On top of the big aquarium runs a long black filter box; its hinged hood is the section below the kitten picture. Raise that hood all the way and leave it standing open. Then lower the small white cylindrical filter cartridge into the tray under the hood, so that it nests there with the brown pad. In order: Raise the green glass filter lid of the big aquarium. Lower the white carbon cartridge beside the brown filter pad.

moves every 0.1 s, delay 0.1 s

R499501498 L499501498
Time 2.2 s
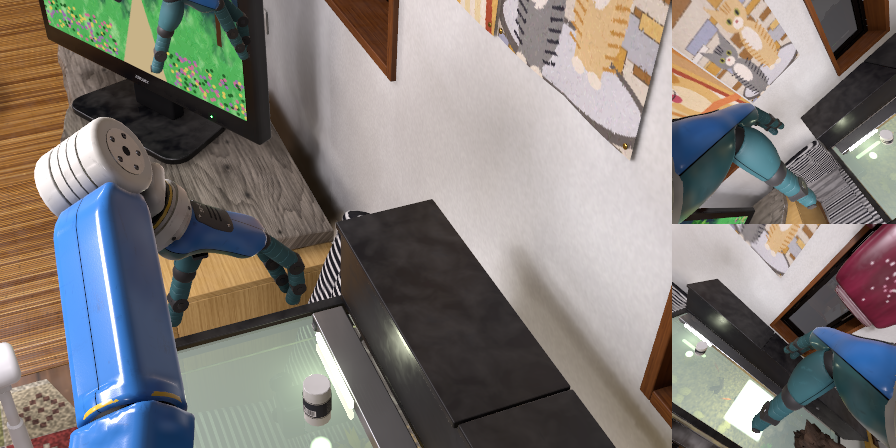C539 R470659414500600500594500534096t515488623i521606624m504606625e459641327 L451652525500600500406500466096t515512623i521394624m504394625e361641550

L505510496502500496500
L514524492504500489500
L520536489506500484500
L522540488507500482500
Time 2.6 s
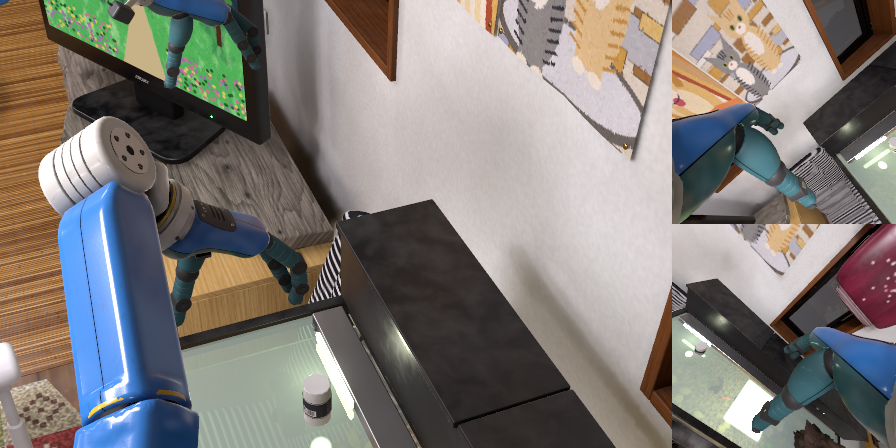C539 R471659414500600500594500534096t515488623i521606624m504606625e460641327 L456658524509600503406510466096t515512623i521394624m504394625e360642551

L523541488507500481500
L523540488507500482500
L524541488507500482500
L525542489507500481500
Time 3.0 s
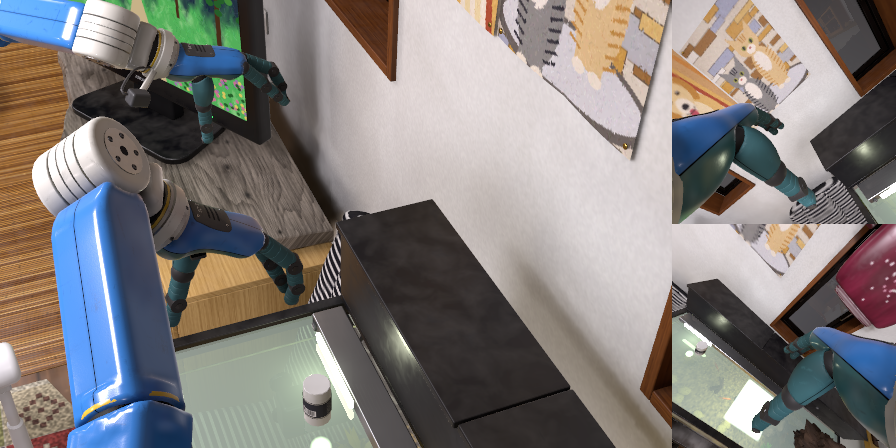C539 R470659414500600500594500534096t515488623i521606624m504606625e459641327 L465673520531594512412533468096t515512623i521394624m504394625e359652552

L525542490507500481500
L524541489507500482500
L524541489507500482500
L524541489507500481500e510554483
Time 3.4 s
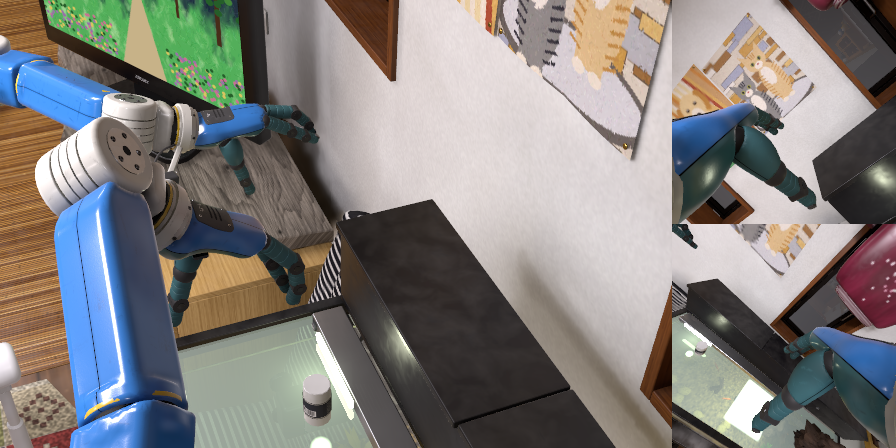C539 R470659414500600500594500534096t515488623i521606624m504606625e459641327 L478691516557580520425560472096t515512623i521394624m504394625e363672550

L524541489508500481500
L524541489508500481500
L524541490508500482500e509551470
L524541490507500482500e512545468
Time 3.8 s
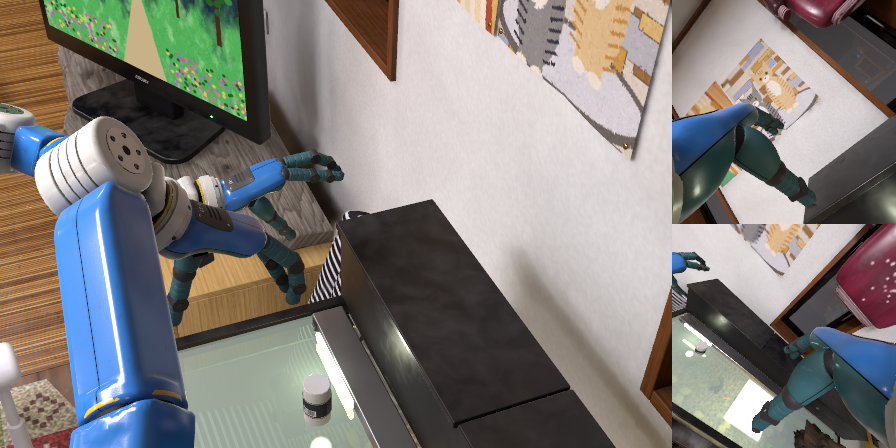C539 R470659414500600500594500534096t515488623i521606624m504606625e460641327 L489708513575560527444580479096t515512623i521394624m504394625e367695541

L525542489507500482500e517539466
L524541489507500482500e522532465
L522536491507500484500e525521468
L518530492506500486500e526513473
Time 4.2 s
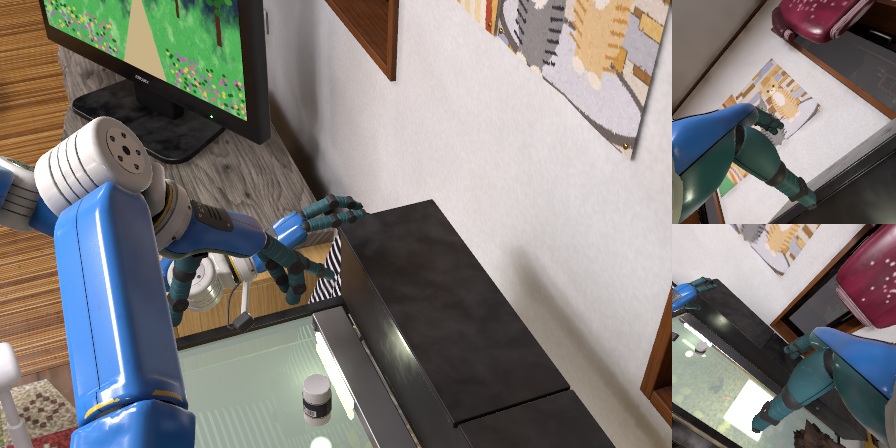C539 R470659414500600500594500534096t515488623i521606624m504606625e460641327 L499724509587537532465593487096t515512623i521394624m504394625e373712527

L511519494504500491500
L504508496
L500500499500500499500
hold
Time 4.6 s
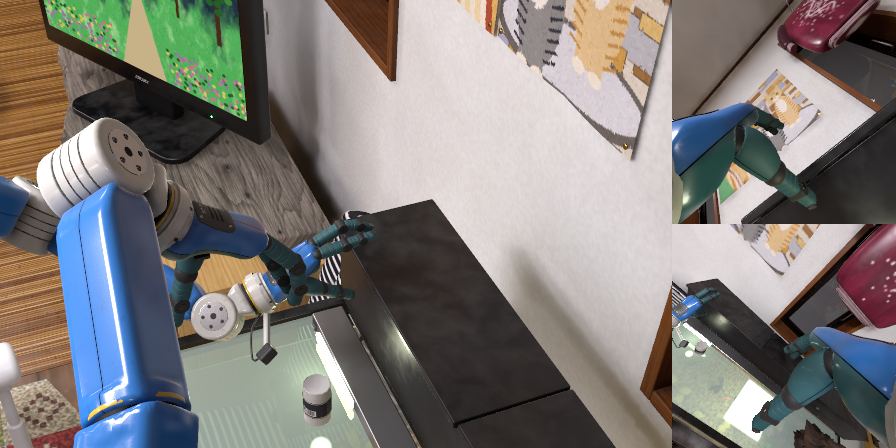C539 R471659414500600500594500534096t515488623i521606624m504606625e460641328 L504730507591526533475597491096t515512623i521394624m504394625e380716519

hold
hold
R500501498
L499501497
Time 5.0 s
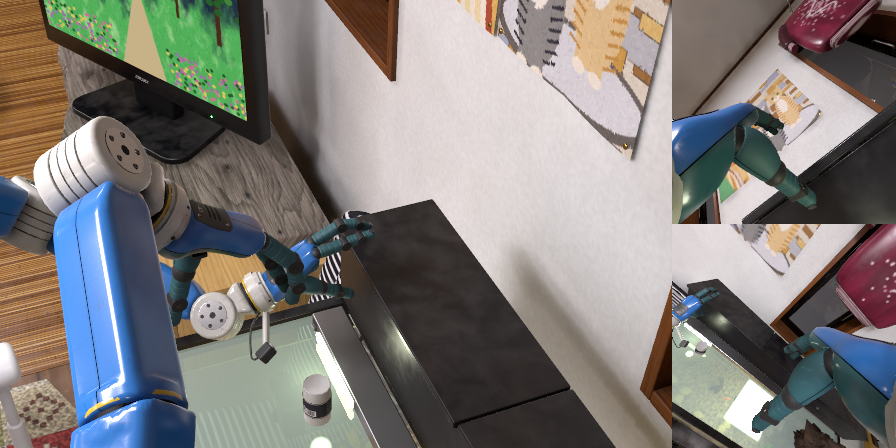C539 R470659414500600500594500534096t515488623i521606624m504606625e460641328 L504730507591526533476597491096t515512623i521394624m504394625e381716519

hold
hold
hold
L509501502
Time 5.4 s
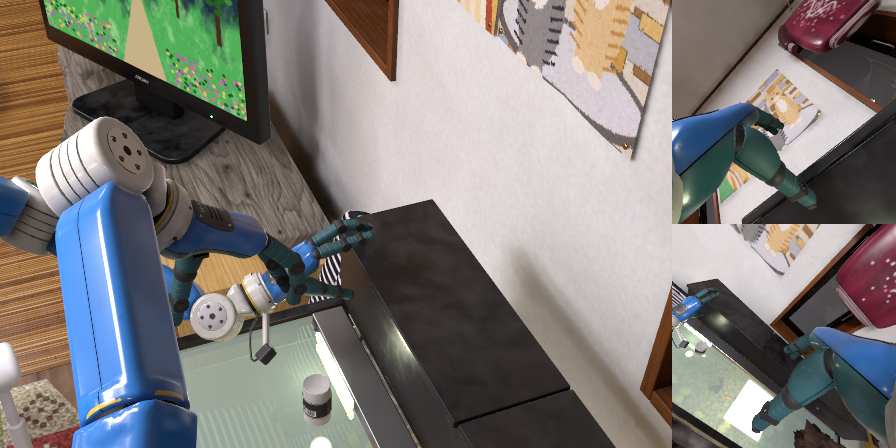C539 R470659414500600500594500534096t515488623i521606624m504606625e460641328 L504730507591526533476597491096t515512623i521394624m504394625e380716519

L517502506501500500500
L518501506
L512499504
L506494501
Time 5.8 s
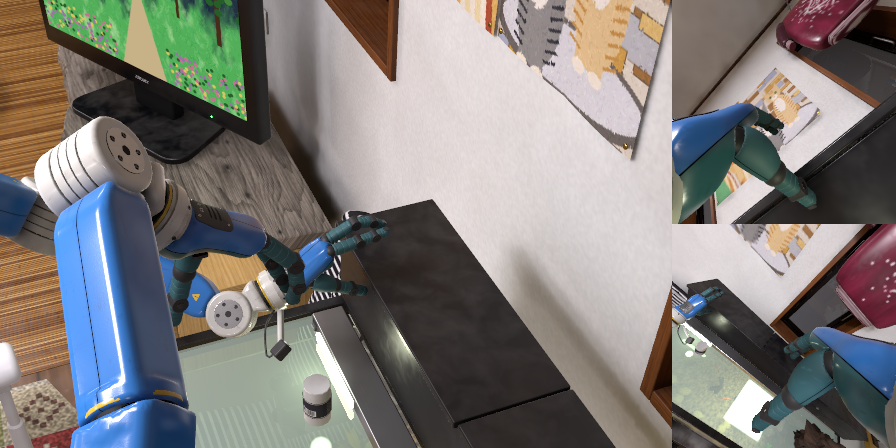C539 R470659414500600500594500534096t515488623i521606624m504606625e460641328 L509731509591526533476597492096t515512623i521394624m504394625e385715517

L502488499
L500484499
L501483500
L505482501t500497501
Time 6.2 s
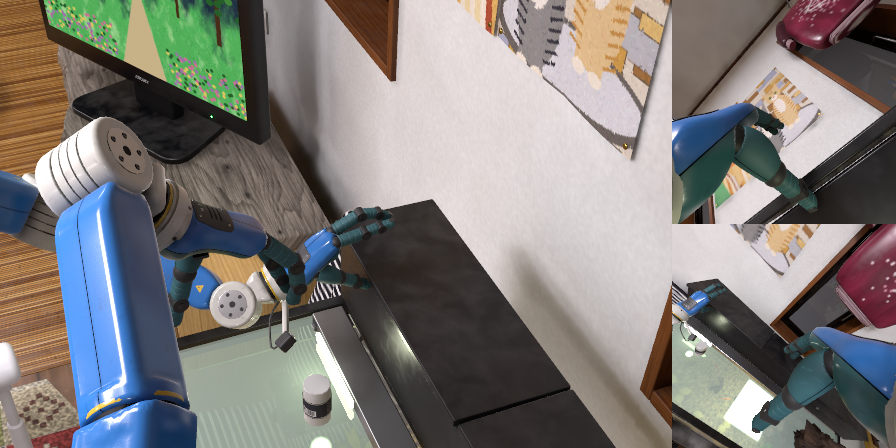C539 R470659414500600500594500534096t515488623i521606624m504606625e460641328 L511726510591526533475597491096t515515622i521394624m504394625e386714518

L509481502t500496501
L513476504t500495502
L517470505t500494502
L519465506t500494502
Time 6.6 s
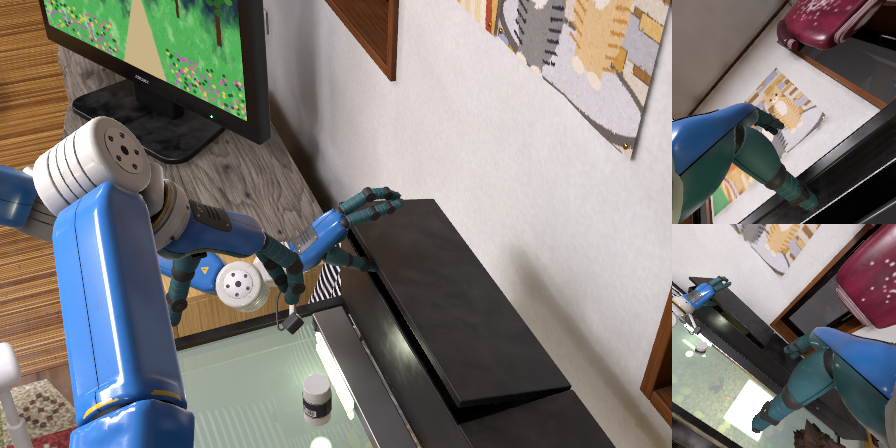C539 R470659414500600500594500534096t515488623i521606624m504606625e460641328 L515717511591526533475597491096t515514622i521394624m504394625e387712519

L519465506
L522463507e520480504
L524464508
L527466508
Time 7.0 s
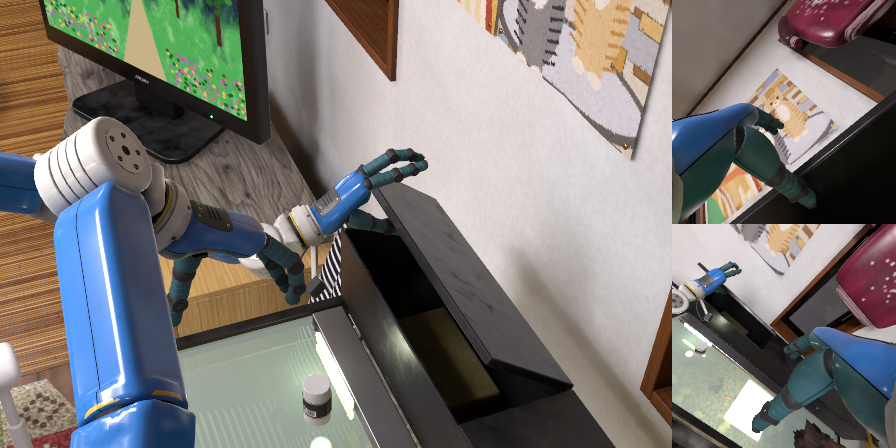C539 R470659414500600500594500534096t515488623i521606624m504606625e460641328 L523702514591526533475597491096t515512623i521394624m504394625e393706521

L528470509
L528474509
L527479509
L524485507
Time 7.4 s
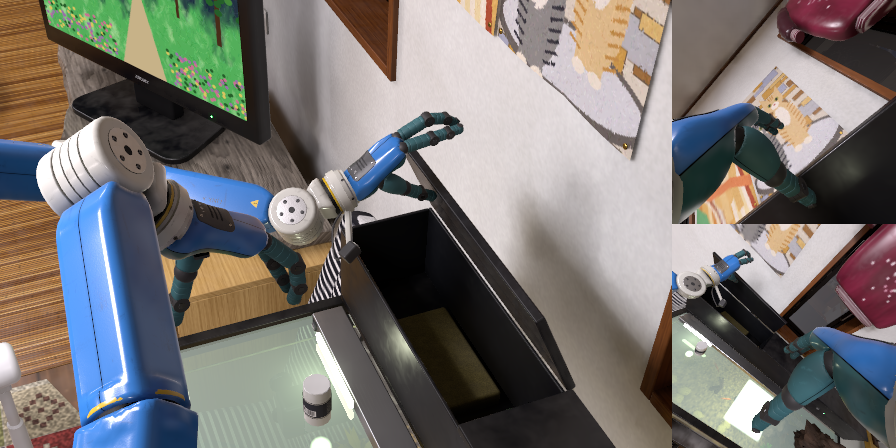C539 R470659414500600500594500534096t515488623i521606624m504606625e460641328 L534692518591526533476597491096t515511623i521394624m504394625e403698519

L519491505
L513496503t500498500
L508498502t500499500
hold
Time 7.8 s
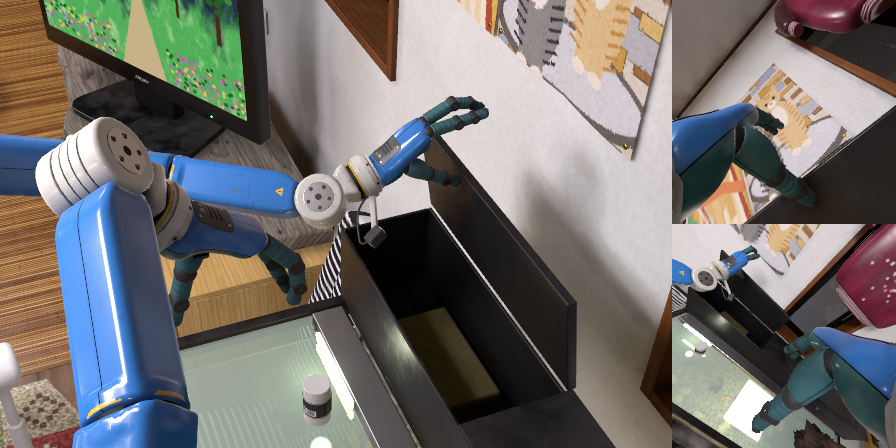C539 R470659414500600500594500534096t515488623i521606624m504606625e460641328 L543687521591526533475597492096t514512623i521394624m504394625e410692515

L501500500
hold
Lt501495501
hold
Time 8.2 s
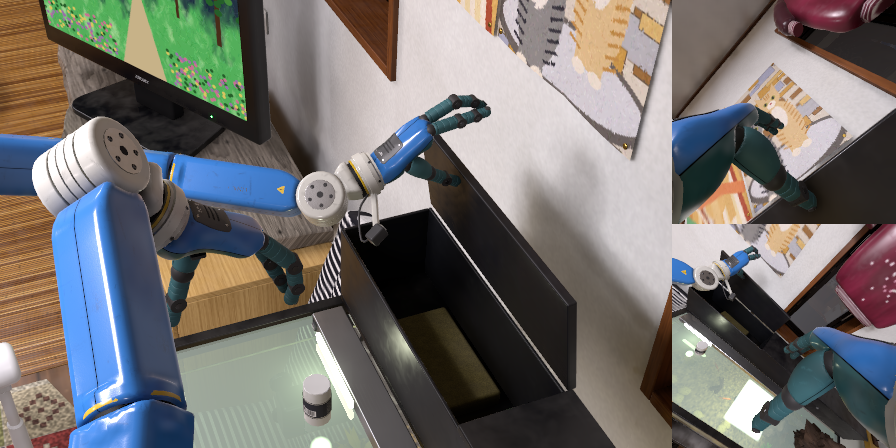C539 R470659414500600500594500534096t515488623i521606624m504606625e460641328 L543687521591526533475596491096t515514622i521394624m504394625e411692514

Lt501494501
Lt501494501
Lt501494501
Lt501494501
Lt501495501
Lt501496501
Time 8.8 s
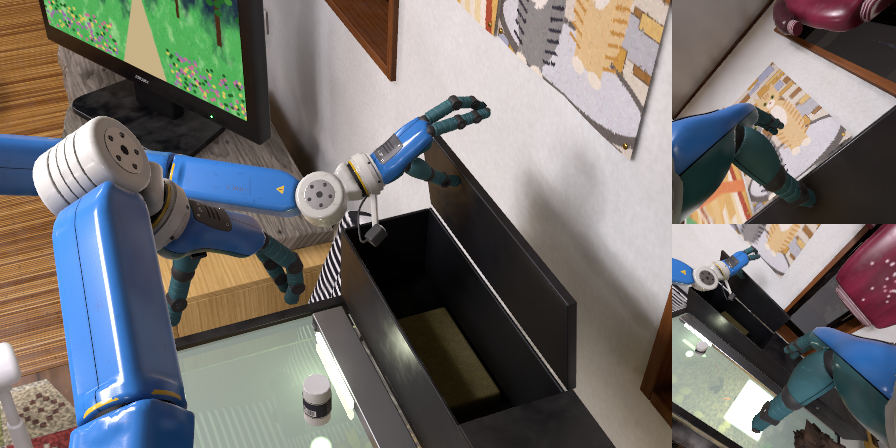C539 R470659414500600500594500534096t515488623i521606624m504606625e460641328 L543687522590527533475596491096t515512622i521394624m504394625e411692514

hold
hold
hold
Lt500495501
hold
hold
hold
hold
hold
hold
hold
hold
hold
hold
hold
hold
hold
hold
hold
Lt501495501
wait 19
L498500498500500499500t500493502i500501500m500501500
L487507490499500504500t500486503i500512501m500512500
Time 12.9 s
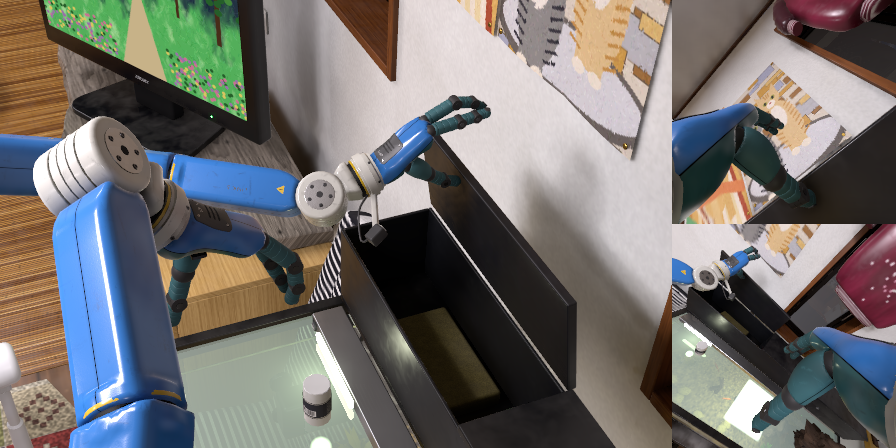C539 R470659414500600500594500534096t515488623i521606624m504606625e460641328 L543687522590527533475596491096t515512622i521394624m504394625e411692514

L473514480497501509500i500513501e476515517
L463520474496501512500t500491501i500508501m500512500e470516520
L460522473496501513500i500505500m500505500e473512517
L461525472495501514500t500502500i500501500m500501500e477508514
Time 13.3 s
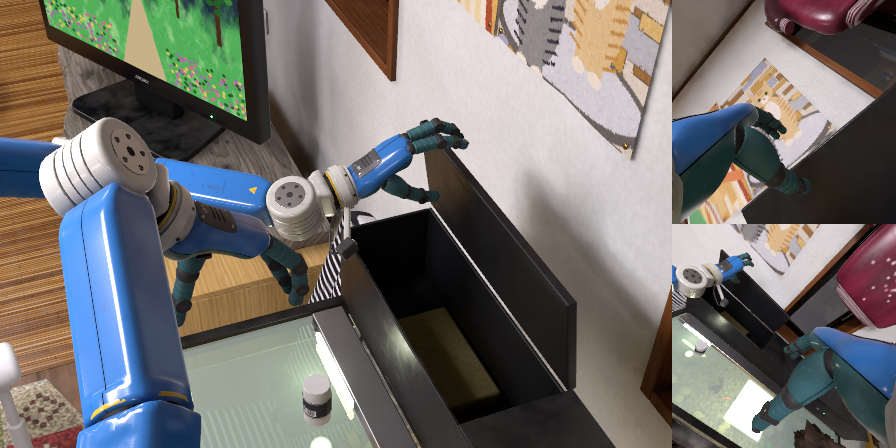C539 R471659414500600500594500534096t515488623i521606624m504606625e460641328 L533694514586540531462592487077t515498625i521406626m504407625e403697520

L464527473495501515500t500493500i500507500m500502500e481504513
L468530474495501516500t500499500i500501500e485503510
L470533474495501516500t500491500i500505500m500503500e488502508
L470534475495501516500t500502500i500498500m500501500
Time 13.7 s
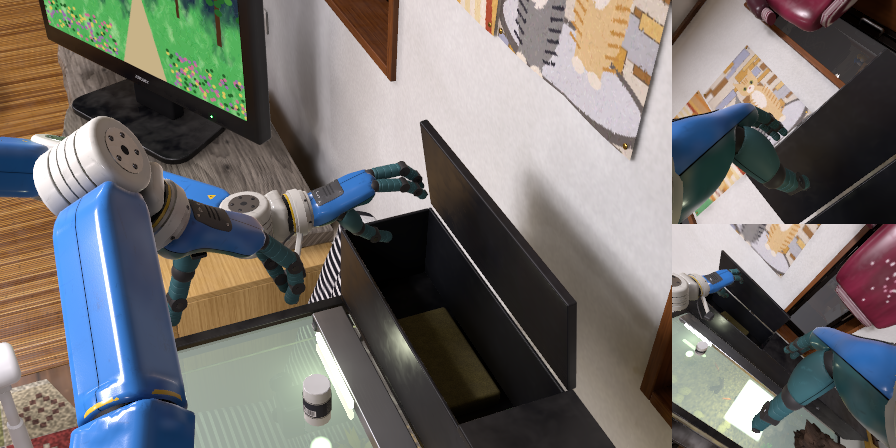C539 R470659414500600500594500534096t515488623i521606624m504606625e460641328 L519704505577557527445582482071t515495625i521411626m504408625e393700526

L471535476494501517500
L472535477494501517500
L473537478495501517500
L475538478495501517500e499501499
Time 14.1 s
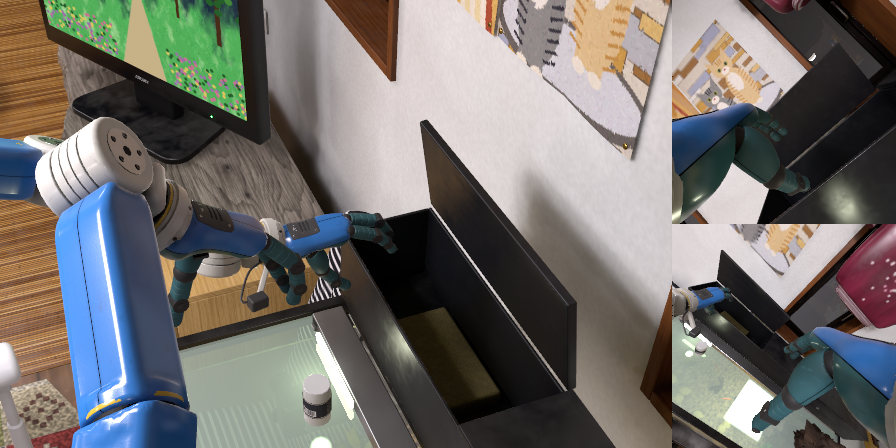C539 R470659414500600500594500534096t515488623i521606624m504606625e460641328 L505722495560578520426563477072t515497625i521410626m504410625e389702528

L478538478494501517500e502501498
L481539479494501517500e504502496
L482539479494501518500
L485538481494501517500
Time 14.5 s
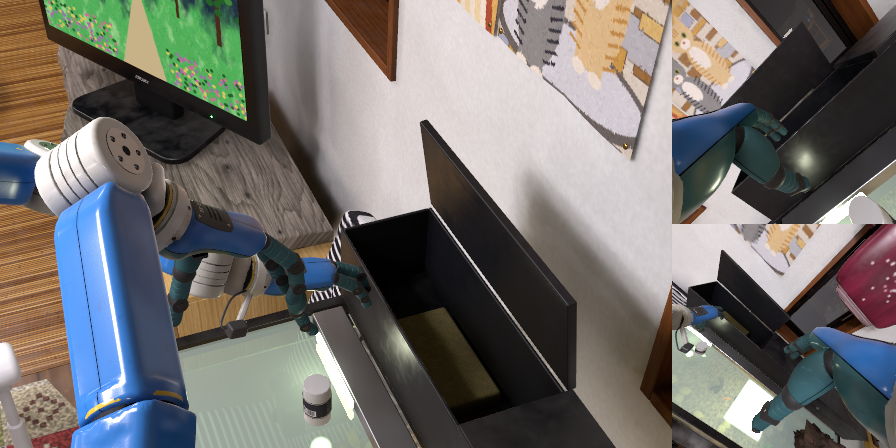C539 R470659414500600500594500534096t515488623i521606624m504606625e460641328 L495738486539591512413541474073t515497625i521409626m504409625e388704526

L487537482494501517500
L490532484495500515500
L493524487497500511500
L496514493498500506500
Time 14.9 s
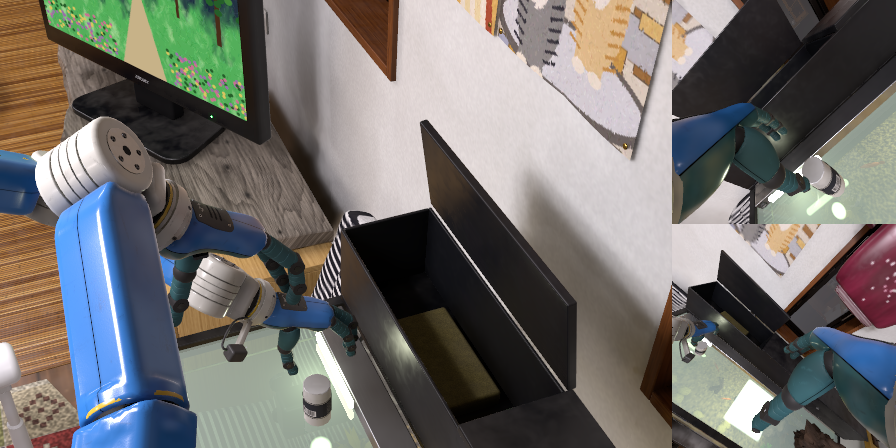C539 R470659414500600500594500534096t515488623i521606624m504606625e460641328 L490752479518598505406518472073t515497625i521409626m504409625e391707522

hold
L499501499
hold
hold
L498512498501501501500t500498500i500504500m500505500e501499499
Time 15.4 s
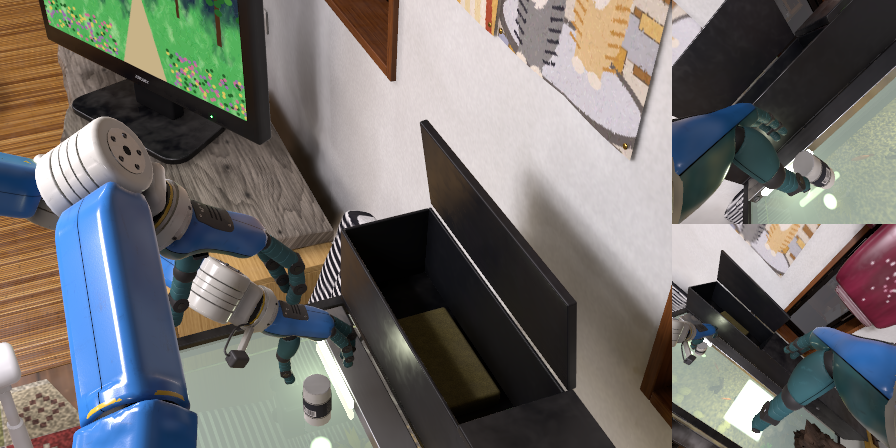C539 R470659414500600500594500534096t515488623i521606624m504606625e460641328 L489755478514599504405515472073t515497625i521409626m504409625e392707521

L498525497e500503496
L498529497m500505500
L499525498t500497500i500504500m500505500
L499518498m500505500
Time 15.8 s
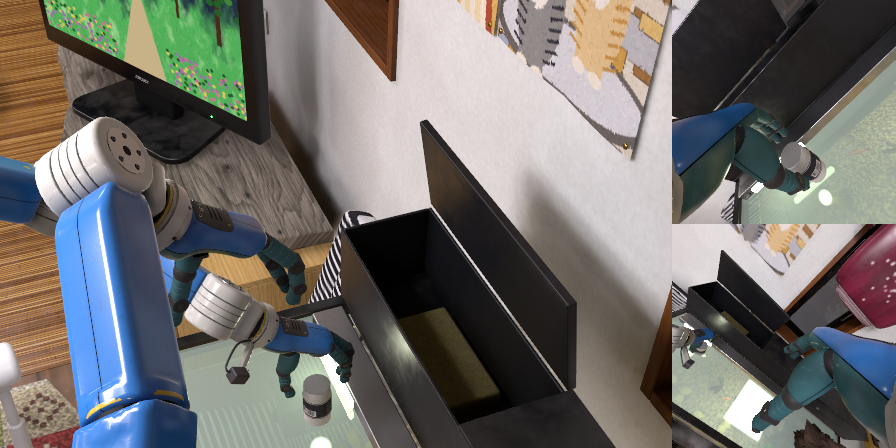C539 R470659414500600500594500534096t515488623i521606624m504606625e460641328 L488764478513599504405514473067t515495625i521413626m504414625e391709519

L499514499i500504500m500505500
L499507499t500497500i500504500m500505500
L499503499i500504500m500505500
Li500505500m500505500
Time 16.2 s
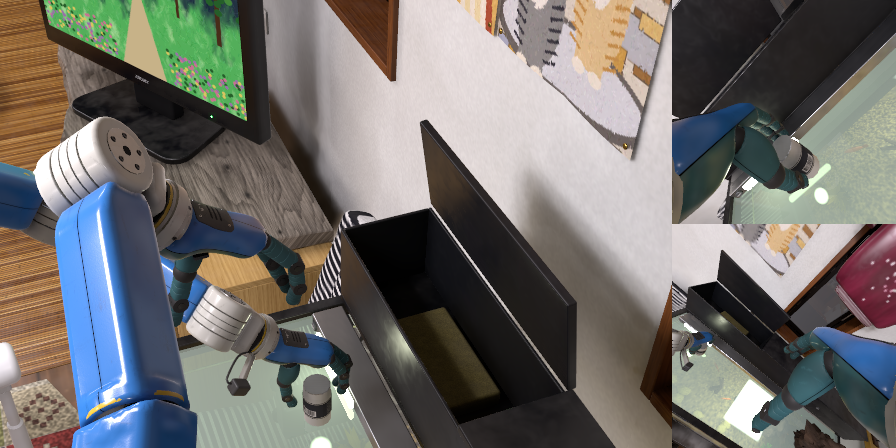C539 R470659414500600500594500534096t515488623i521606624m504606625e460641328 L488768478513599504405514473059t515493625i521417626m504420625e390711518

Lt500497500i500505500m500505500
Li500505500m500505500
Lt500496500i500506500m500505500
Li500506500m500505500
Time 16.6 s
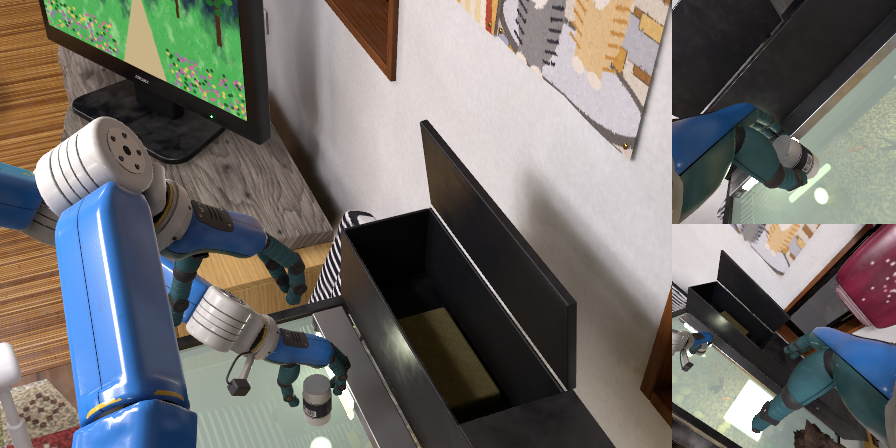C539 R470659414500600500594500534096t515488623i521606624m504606625e460641328 L488768478513599504405514473050t515490625i521423626m504426625e390711518

Lt500496500i500506500m500505500
Lt500495500i500506500m500505500
L499499499t500494500i500506500m500505500
L499495499t500494500i500506500m500505500
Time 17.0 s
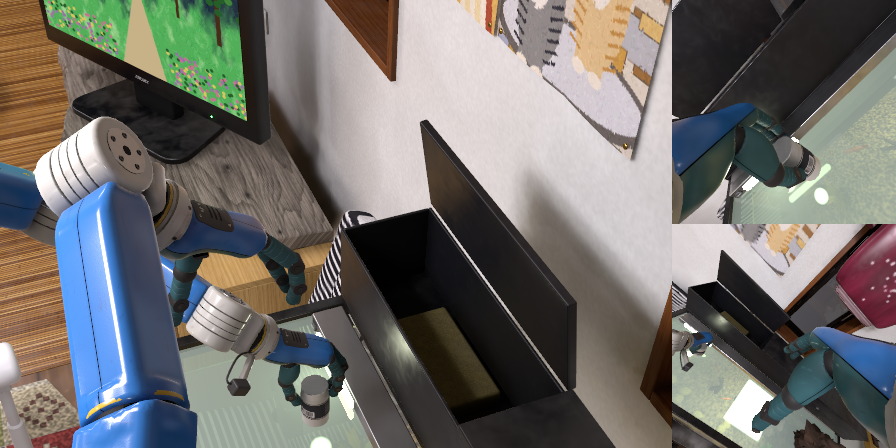C539 R470659414500600500594500534096t515488623i521606624m504606625e460641328 L488768478513599504405514473039t515485625i521431626m504432626e390711518

L499488499t500495499i500503499m500501499
L499478499t500489498i500506498m500502498
L499471498t501482497i500509497m500504498
L499471498t501482497i500510497m500505498e507487509
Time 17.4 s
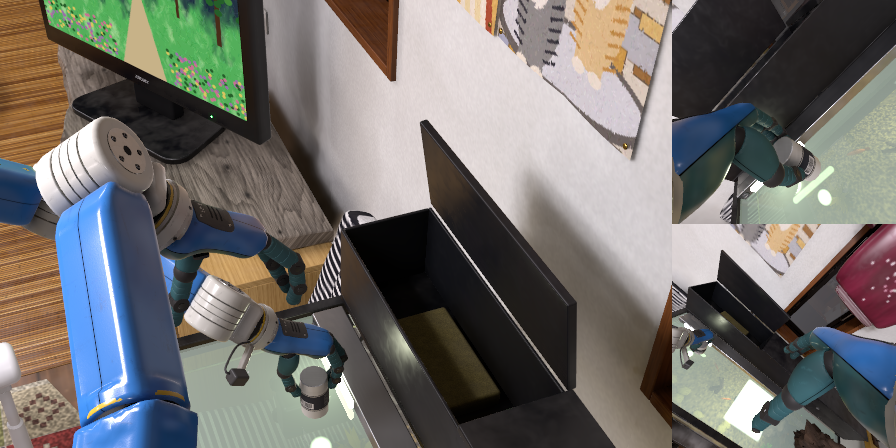C539 R470659414500600500594500534096t515488623i521606624m504606625e460641328 L488764478513599504405514473037t515485625i521432626m504433625e391710519

L500475498t501482497i499512497m500507498
L500485499
hold
hold
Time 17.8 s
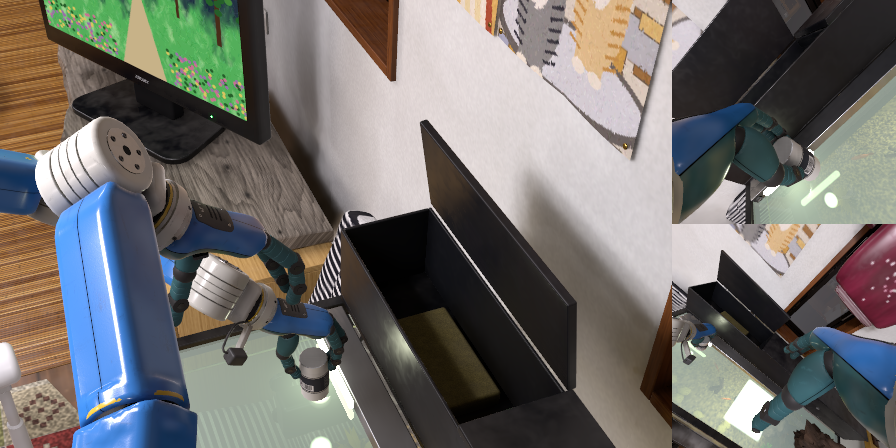C539 R470659414500600500594500534096t515488623i521606624m504606625e460641328 L488753478513599504405514473035t515484625i521433625m504434625e392706522

hold
L502479501
L505458504500499500500
L511448508
L516451510500498500500e518473507
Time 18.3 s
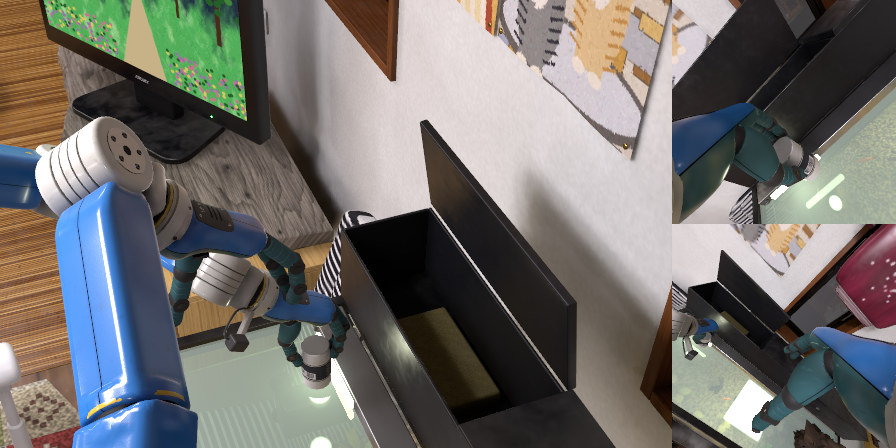C539 R470659414500600500594500534096t515488623i521606624m504606625e460641328 L490745479514599504405514473035t515484625i521433625m504434625e394703523

L523454514500498500500
L530458518500498500500
L536468522500498500500
L541476523500497500500
